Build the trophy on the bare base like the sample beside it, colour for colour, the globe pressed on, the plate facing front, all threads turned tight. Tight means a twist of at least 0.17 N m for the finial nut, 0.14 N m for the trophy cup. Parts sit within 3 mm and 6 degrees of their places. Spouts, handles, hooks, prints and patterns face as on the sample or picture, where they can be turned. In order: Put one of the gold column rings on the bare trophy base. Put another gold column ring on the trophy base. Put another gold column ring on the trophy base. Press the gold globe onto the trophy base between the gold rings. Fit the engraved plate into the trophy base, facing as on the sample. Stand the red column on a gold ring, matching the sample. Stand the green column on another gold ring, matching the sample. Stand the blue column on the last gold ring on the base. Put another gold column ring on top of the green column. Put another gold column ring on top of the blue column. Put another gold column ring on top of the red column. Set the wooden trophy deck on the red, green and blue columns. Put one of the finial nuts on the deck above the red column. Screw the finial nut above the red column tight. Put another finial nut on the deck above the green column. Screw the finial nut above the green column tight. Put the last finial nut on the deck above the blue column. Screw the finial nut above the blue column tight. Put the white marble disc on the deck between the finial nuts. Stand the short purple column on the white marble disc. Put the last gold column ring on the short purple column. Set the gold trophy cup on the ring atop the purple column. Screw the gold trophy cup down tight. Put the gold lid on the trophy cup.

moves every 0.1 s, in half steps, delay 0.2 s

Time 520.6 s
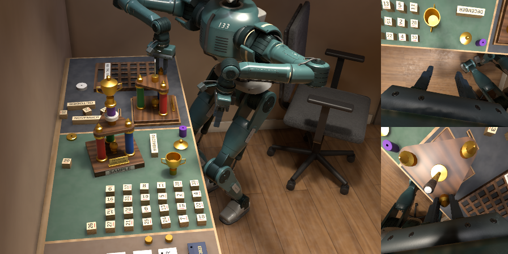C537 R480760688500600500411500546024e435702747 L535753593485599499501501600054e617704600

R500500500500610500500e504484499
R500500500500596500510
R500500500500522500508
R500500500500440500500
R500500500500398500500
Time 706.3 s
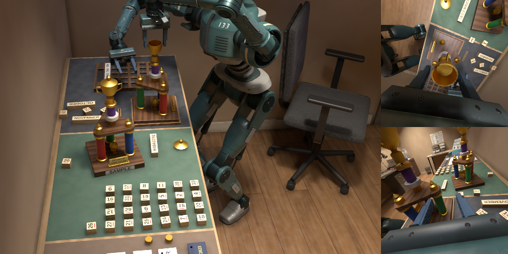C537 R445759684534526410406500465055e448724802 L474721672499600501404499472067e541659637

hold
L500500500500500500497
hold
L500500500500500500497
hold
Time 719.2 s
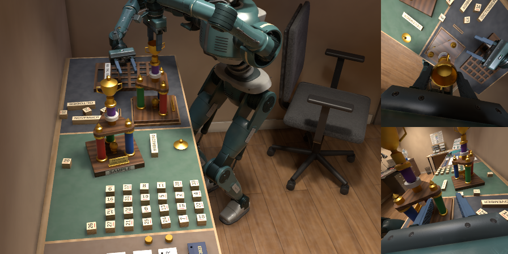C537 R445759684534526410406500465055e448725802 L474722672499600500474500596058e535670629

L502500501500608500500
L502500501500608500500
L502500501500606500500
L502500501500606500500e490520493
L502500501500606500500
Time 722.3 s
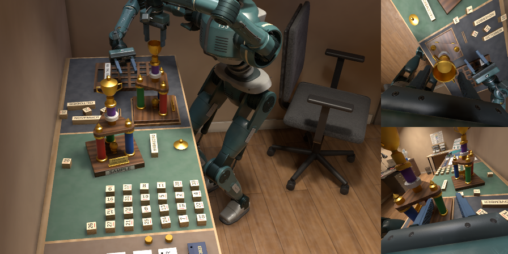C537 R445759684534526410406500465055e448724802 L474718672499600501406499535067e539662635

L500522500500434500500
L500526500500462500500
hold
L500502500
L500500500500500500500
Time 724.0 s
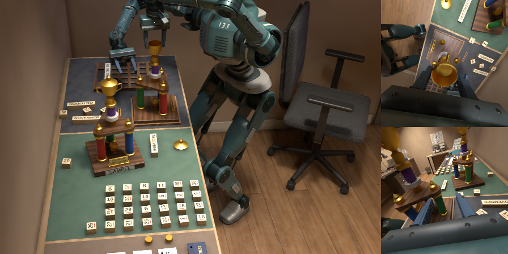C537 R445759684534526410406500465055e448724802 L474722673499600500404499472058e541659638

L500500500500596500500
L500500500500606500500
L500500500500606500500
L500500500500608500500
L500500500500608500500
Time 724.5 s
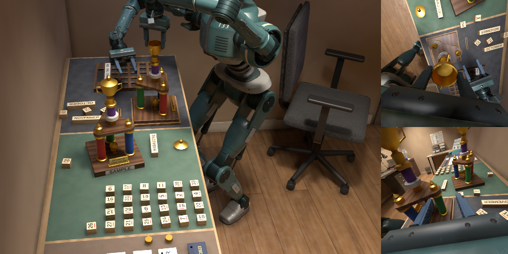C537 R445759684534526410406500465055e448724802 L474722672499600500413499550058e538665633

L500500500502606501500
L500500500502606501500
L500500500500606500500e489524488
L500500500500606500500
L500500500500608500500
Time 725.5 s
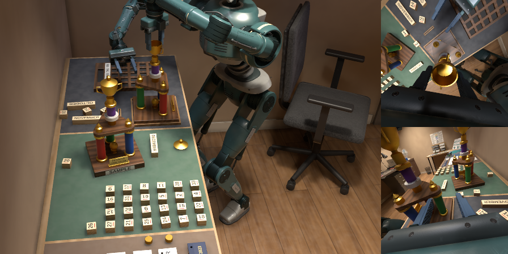C537 R445759683534526410406500465055e448724802 L474722672499600500579501561058e531680625

L499500502500542500500
hold
hold
L501498502500500500509
hold
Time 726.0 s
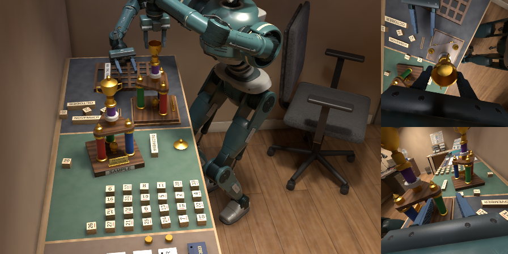C537 R445759683534526410406500465055e448724802 L474722672499600500596501527058e530682624

L500500500
hold
L501498498500496500500
L500484500500484500500
L500472500500464500500
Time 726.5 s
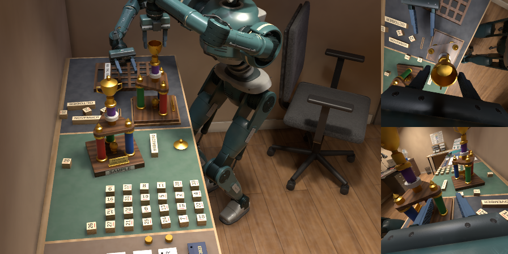C537 R445759684534526410406500465055e448725802 L474721672499600500596501528067e530682625

L500478500500434500500
L500494500500406500500
L500500500500392500500
L500500500501390498500
L500500500500388500500e516470511
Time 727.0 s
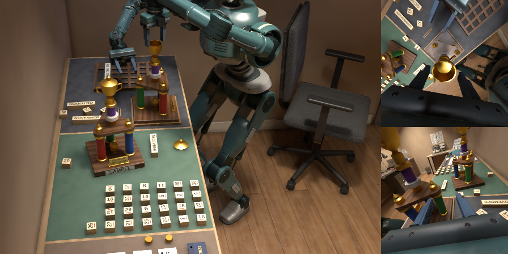C537 R445759684534526410406500465055e448725802 L474718673499600500551500586067e532676627

L501500498500388500500
L501500498500388500500
L500500500500390500500
L500500500500390500500
L500500500500388500500e517468521
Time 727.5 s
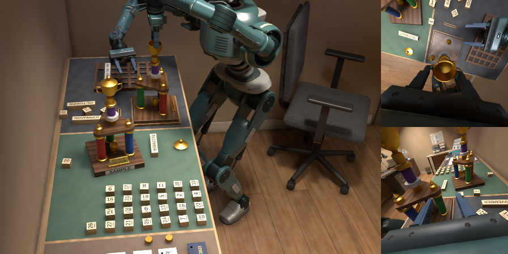C537 R445759683534526410406500465055e448724802 L474718672499600501462499593067e536669630

L500500500500388500500
L500500500500388500500
L500500500501390498500
L500502500501394498500
L500516500500418500500
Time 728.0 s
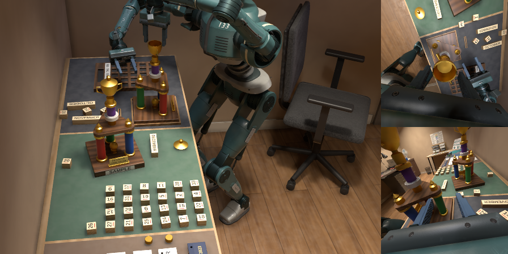C537 R445759683534526410406500465055e448725802 L474718672500600501400500506067e540661636

L500528500500448500500
L500522500500476500500
hold
hold
L501500498500500500497
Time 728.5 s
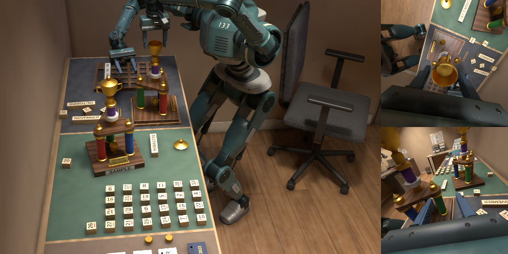C537 R445759684534526410406500465055e448724802 L474722673499600501404499473067e541659638

hold
hold
L500500500500500500497
hold
L500500500500500500497
hold
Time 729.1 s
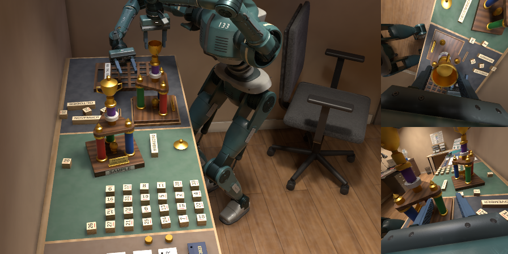C537 R445759684534526410406500465055e448724802 L474722672499600501404499472061e541659638

L500500500500500500497
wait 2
L500500500500508500500
L499500502500544500500
L499500502500584500500e490516483
L499500502500604500500
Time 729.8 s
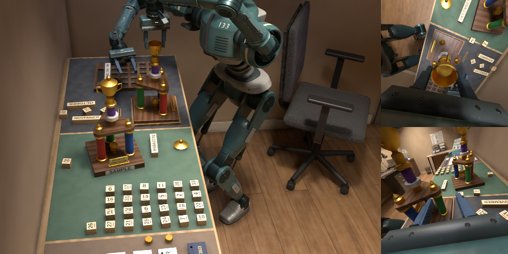C537 R445759684534526410406500465055e448724802 L474722672499600501403499478058e540660637

L501498502500606500500
L501498502500606500500
L501498502502608501500
L501498502502608501500
L501498502502606501500
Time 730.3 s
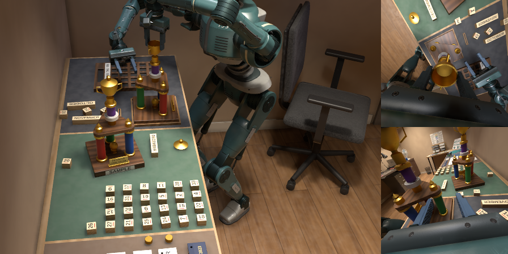C537 R445759683534526410406500465055e448724802 L474722672499600500425499566058e537667631

L501498502500606500500
L502498501500608500500
L502498501502608501500e491522487
L502498501502606501500
L502498501500606500500
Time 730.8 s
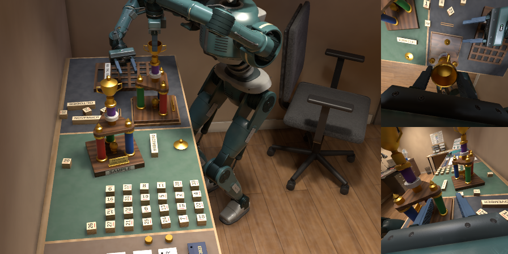C537 R445759684534526410406500465055e448724802 L474722672499600500513500599058e533674627

L502498501500606500500
L502498501500608500500
L502498501500600500500
L502498501500562500500
L502498501500524500500
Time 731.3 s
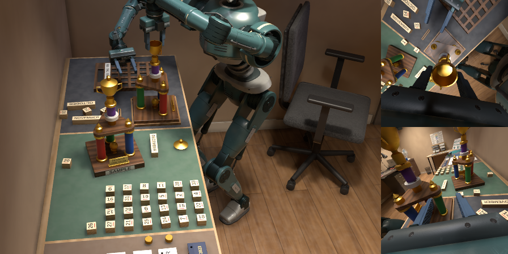C537 R445759684534526410406500465055e448724802 L474722672499600500589501545058e530681624

hold
hold
L500498500500500500509
hold
hold
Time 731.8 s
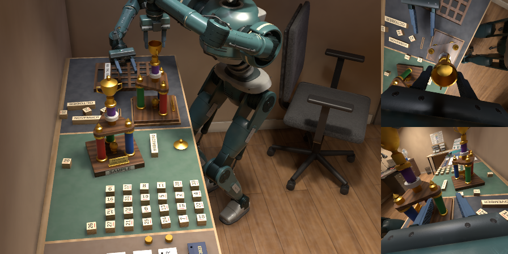C537 R445759684534526410406500465055e448724802 L474722672499600500596501527059e530682624

hold
L500498500500496500500
L500486500500484500500
L500474500500464500500
L500478500501434498500
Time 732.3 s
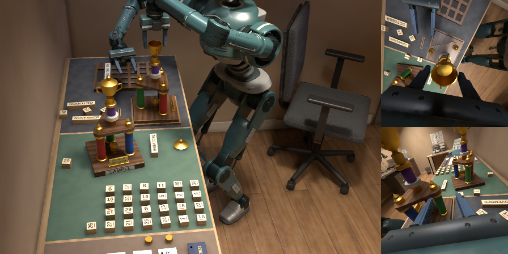C537 R445759684534526410406500465055e448724802 L474721672499600500595501532067e530681625

L500492500501406498500e514470510
L500500500500392500500
L502500501500390500500
L500500500500388500500
L500500500500388500500
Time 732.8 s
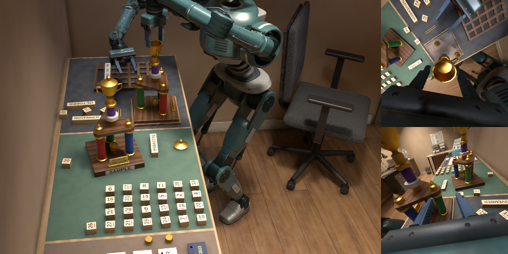C537 R445759684534526410406500465055e448724802 L474718673500600501532500595067e533674627

L500500500500388500500
L500500500500388500500
L500500500500390500500e517468521
L501500498500390500500
L501500498500390500500
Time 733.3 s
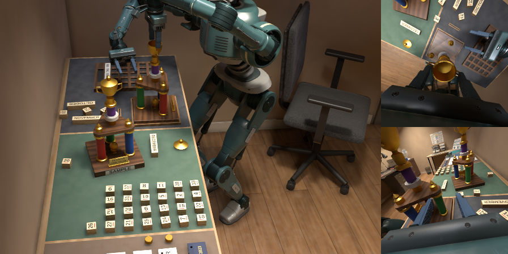C537 R445759683534526410406500465055e448724802 L474718673499600501436499577067e537667631

L500500500501388498500
L500500500501390498500
L500502500498394499500
L500516500498418499500
L500526500500448500500
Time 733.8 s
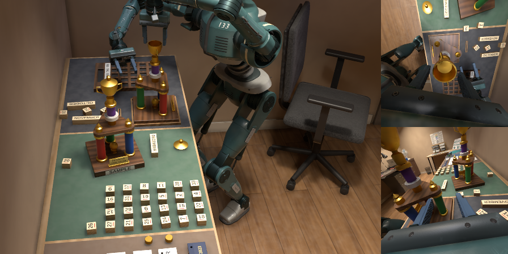C537 R445759684534526410406500465055e448725802 L474718672499600500400499496067e541660637

L501520498500476500500
L500508500
L500502500500500500500
L500500500500500500497
hold
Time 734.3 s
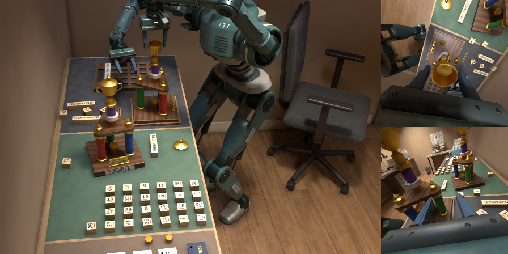C537 R445759684534526410406500465055e448725802 L474722673499600500404499472067e541659639

L500500500500500500497
hold
L500500500500500500497
hold
L500500500500500500497
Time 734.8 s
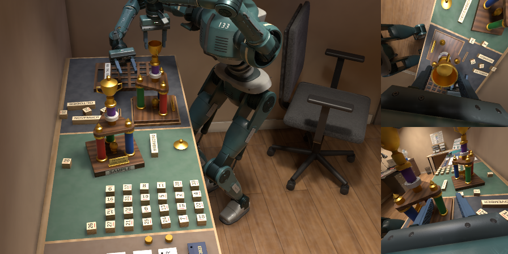C537 R445759684534526410406500465055e448725802 L474722672499600500404499472058e541659639

hold
L500500500500508500500
L500500500500544500500
L500500500500584500500e491518479
L500500500502604501500
L501500502502606501500
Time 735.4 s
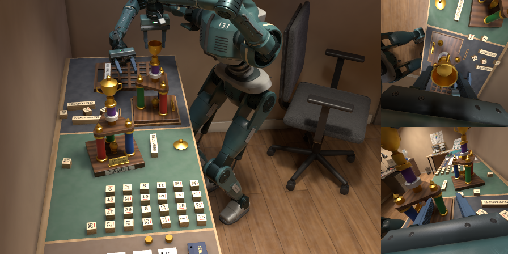C537 R445759684534526410406500465055e448724802 L474722672499600500400499503058e540661636

L501500502500606500500
L501500502500606500500
L502500501502608501500
L502500501502606501500e490524483
L502500501500608500500
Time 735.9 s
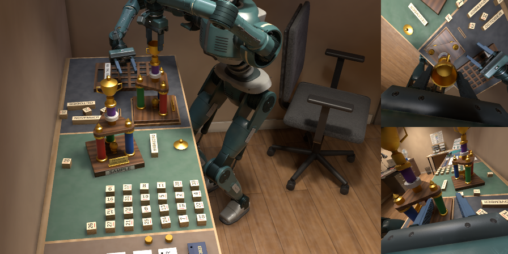C537 R445759684534526410406500465055e448724802 L474722672499600500447499585058e536669630

L501500502500606500500
L502500501500606500500
L502500501502608501500
L502498501500606500500
L502498501500606500500
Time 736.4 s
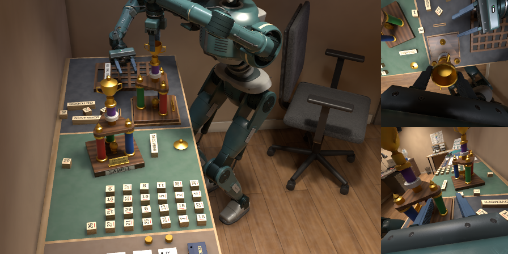C537 R445759684534526410406500465055e448724802 L474722672499600500541500591058e533676626

L502498501500608500500
L502498501500600500500e491518495
L502498501500564500500
hold
hold
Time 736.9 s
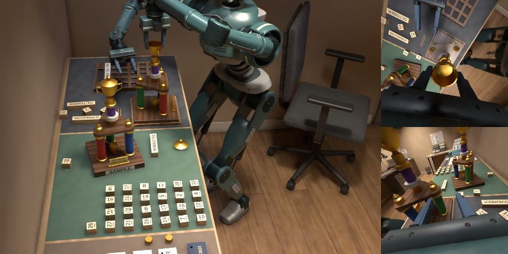C537 R445759684534526410406500465055e448724802 L474722672499600500596501529058e530682624

hold
L500498500501500498509
hold
hold
hold
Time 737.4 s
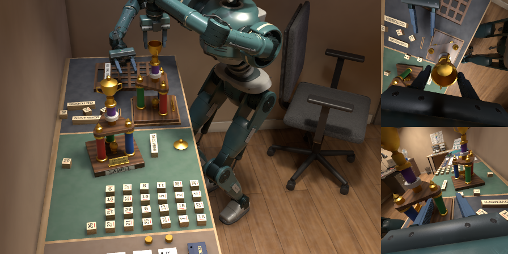C537 R445759684534526410406500465055e448724802 L474722672500600500596500527067e530682625

L500494500500492500500
L500478500500476500500
L500474500500450500500
L500486500500418500500
L500498500500396500500
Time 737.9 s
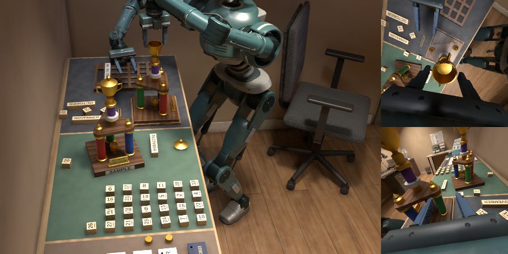C537 R445759684534526410406500465055e448724802 L474718672500600500589500545067e531679626

L500500500500390500500e516470509
L500500500500390500500
L500498500500388500500
L500500500500388500500
L500500500500388500500
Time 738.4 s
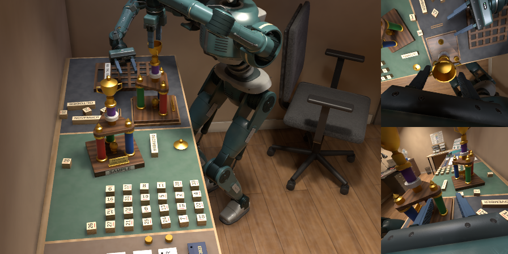C537 R445759684534526410406500465055e448724802 L474718673499600501512499599067e534672628

L500500500498390499500
L500500500499390498500e514468523
L500500500500388500500
L501500498500388500500
L501500498500388500500
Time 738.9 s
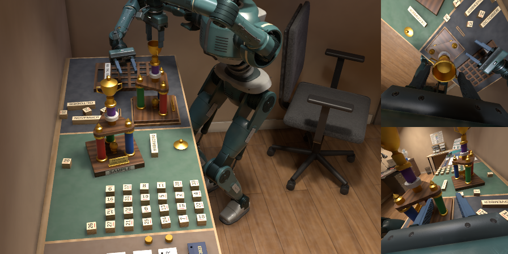C537 R445759684534526410406500465055e448724802 L474718673499600500415499553067e538664633

L500500500500390500500
L499508502500406500500
L500522500500434500500
L501526498500464500500
L500516500500486500500
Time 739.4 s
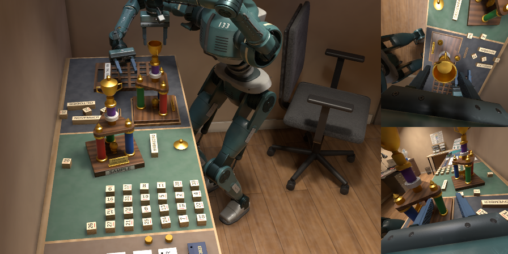C537 R445759684534526410406500465055e448724802 L474721672499600500403499476067e541659638

hold
hold
L500500500500500500497
hold
L500500500500500500497
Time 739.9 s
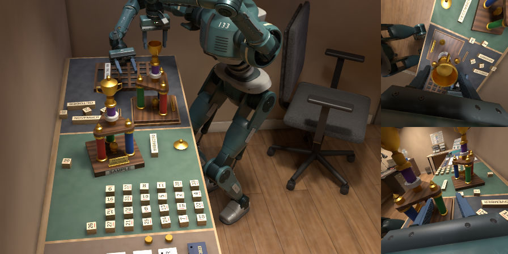C537 R445759684534526410406500465055e448724802 L474722673499600500404499472064e541659639

hold
L500498500500500500497
hold
L500500500500500500497
hold
